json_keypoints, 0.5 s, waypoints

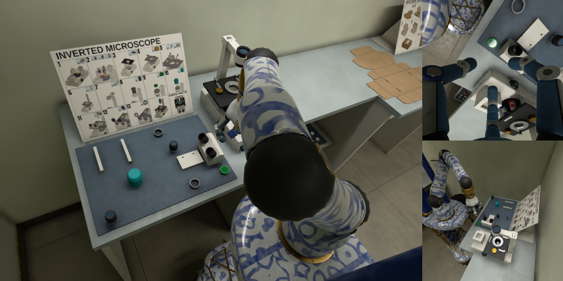R 354 72 191, 0 0 -100, 99 15 0, 54, tips 0 -35 146, 31 17 147, -30 18 146. Base. Camera 11 409 754, 50 -37 -78, -44 -89 14
{"arm": {"points": [354.3, 71.1, 310.7, 317.5, 65.9, 190.7, 391.1, 77.4, 190.7], "thumb": [0.0, -35.3, 146.0], "index": [30.6, 17.3, 146.6], "middle": [-30.5, 17.8, 146.2]}, "base": [0.0, 0.0, 0.000]}

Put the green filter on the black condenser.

{"arm": {"points": [353.8, 72.2, 161.2, 316.7, 65.7, 41.3, 390.2, 78.9, 41.1], "index": [30.7, 17.5, 146.6], "middle": [-30.0, 17.3, 146.1]}, "base": [0.0, 0.1, 0.000]}
